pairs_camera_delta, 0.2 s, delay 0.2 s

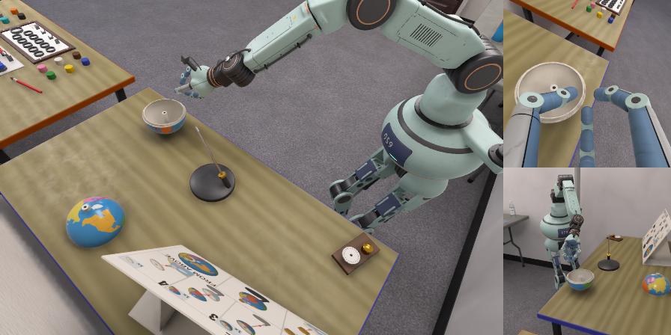R -229 -265 941, -77 3 64, 54 -50 67, 25, tips 0 -23 145, 17 9 144, -17 9 144. Base. Camera 741, 6 -62 -78

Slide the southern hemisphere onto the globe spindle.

position x=-15 y=+1 z=+1 rotation rx=-0.5 ry=-0.9 rz=-0.3 grip=+15 thumb thumb_x=+0 thumb_y=-4 thumb_z=+1 index index_x=+8 index_y=+5 index_z=+3 middle middle_x=-8 middle_y=+5 middle_z=+3
